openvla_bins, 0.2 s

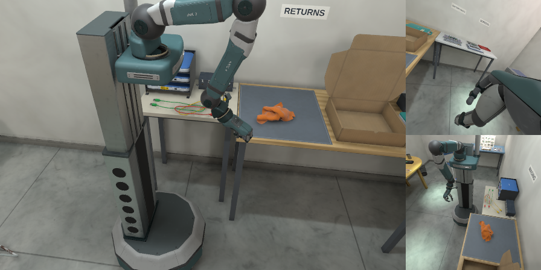R 172 22 1155, 23 61 76, 76 37 -53, 19, tips 20 6 125, 20 41 116, 6 40 64. Base. Camera 1740, 2 -77 -64

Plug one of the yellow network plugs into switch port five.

153 103 146 149 115 141 52 128 128 128 128 128 128 128 128 128 128 128 128
